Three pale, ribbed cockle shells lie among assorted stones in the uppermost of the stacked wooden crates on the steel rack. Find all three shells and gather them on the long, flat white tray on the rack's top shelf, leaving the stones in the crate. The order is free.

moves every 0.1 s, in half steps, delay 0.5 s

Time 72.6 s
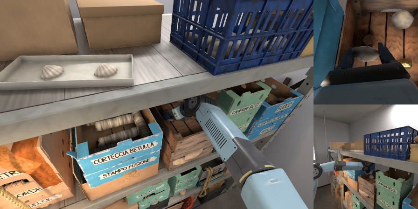C541 R522636389459570558579496561069e569586244

R511454433510502514500
R508450428508502514500
R501440423508502512500e559508425
R494432418507500509500
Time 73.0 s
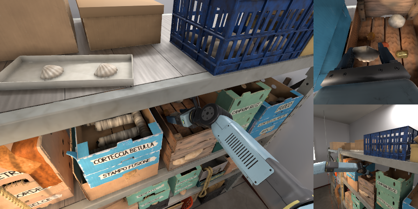C541 R526628378452558566580499560069e580584229

R484414414505498507500
R478402413503498507500
R471402418501496504500
R467408430500494500500
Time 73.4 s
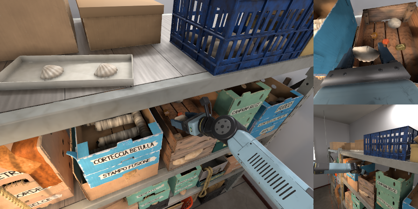C541 R529620366449549570582502558069e588584218

R460406436500494498500e500504476
R454402437500492498500
R450406445500492498500
R448412457501490496500
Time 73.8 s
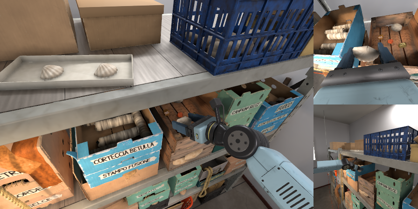C541 R525601346445543572581505558069e597587199

R445414468503490496500
R439416476503488496500
R434420485503488496500
R430424496503488496500
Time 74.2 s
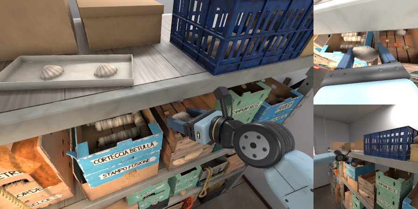C541 R518584334443543570579504562069e596587196

R419430509503486496500
R409434521501484496500
R397442535500484498500
R389448544500484498500
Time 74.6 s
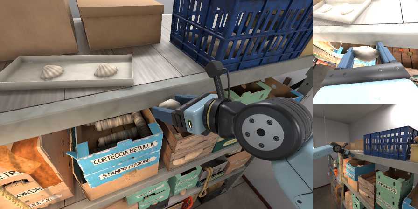C541 R507566327440545566574501567069e592586200

R388460550500484498500
R387474554498486500500
R389494554498488502500
R393512555496488499500
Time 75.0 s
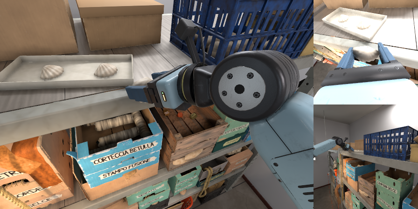C541 R490552328435546560567498574069e582584216

R410528550496490499500
R428540545496492499500
R453532528498494500500
R468526521
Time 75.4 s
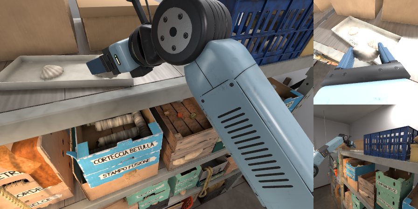C541 R465543340429548552558498581069e560588249

R482516511500498500500
R489508506
R491506505
R491508507
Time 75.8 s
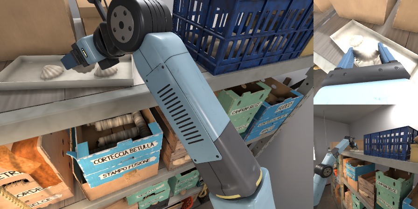C541 R449549349427550546553500585069e548595262

R491510507
R491510505500500500513
R496508501
hold
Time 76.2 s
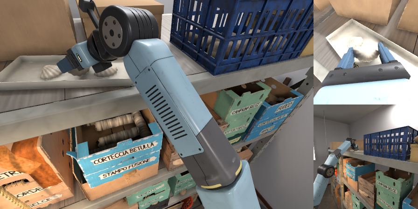C541 R444553352426550544552500586070e545597266

hold
hold
hold
R514484492
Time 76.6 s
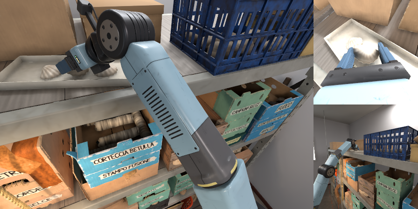C541 R442555353426550544551500586074e545597266

R531470485498502500500
R547460473498502502500
R554458469498502502511
R562458460500500500500
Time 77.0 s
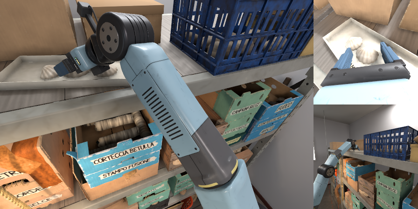C541 R442556353426550544551500586083e545597265

R562460460
R557466461
R548472468500498498500
R535480475502498498500
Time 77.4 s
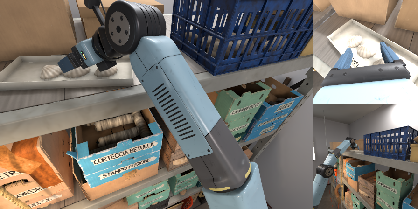C541 R449550350426550545552501585083e547596264

R523486484
R512492492
R503496496
hold
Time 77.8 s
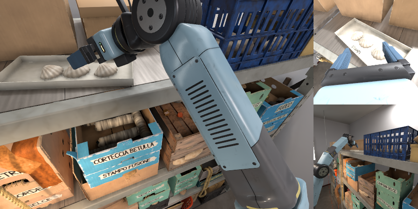C541 R462543342426551545552501585094e556591256

hold
hold
hold
hold
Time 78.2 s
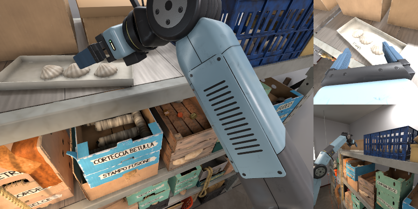C541 R466541339426550545552500586094e560589252

hold
hold
hold
hold
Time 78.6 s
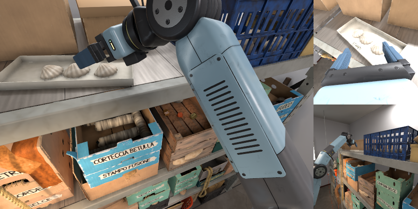C541 R466541339426550545552500586094e559589252

hold
hold
hold
hold
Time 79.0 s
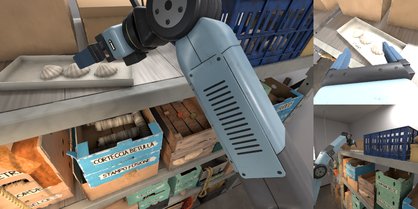C541 R466541339426551545552500586094e559589252

done
